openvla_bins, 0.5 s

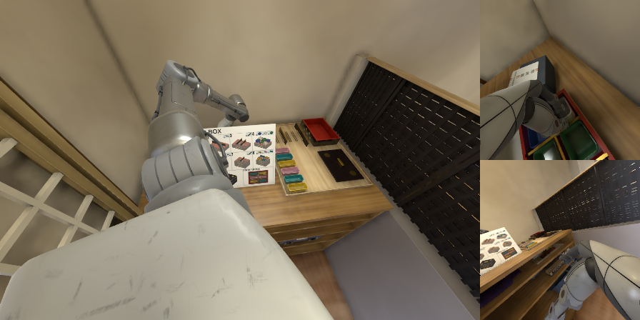R 151 567 351, -37 -23 90, 85 -47 23, 104, tips 9 -10 133, 25 112 135, 6 113 135, -11 113 131. L -71 -150 983, 26 56 79, 96 -24 -15, 0, tips 17 -42 135, 25 -57 134, 6 -56 132, -11 -43 71. Base. Head 64 48. Camera 694, 0 -66 -75

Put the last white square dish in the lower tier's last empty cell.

128 128 128 128 128 128 255 128 128 128 128 128 128 128 128 128 128 128 128 128 131 131 128 128 128 0 128 131 129 127 128 128 128 129 128 128 128 128 128 128 128 128 128
